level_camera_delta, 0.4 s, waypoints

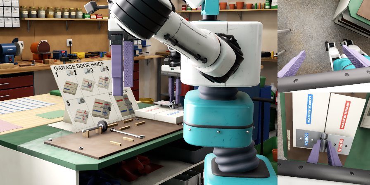R 171 356 1880, 1 100 2, -77 -1 64, 22. L -38 153 1000, 0 100 0, 16 0 99, 128. Base. Camera 437, 0 17 99, 100 0 0

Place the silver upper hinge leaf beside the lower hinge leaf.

R501506501499500501478 L500500500 B500500500
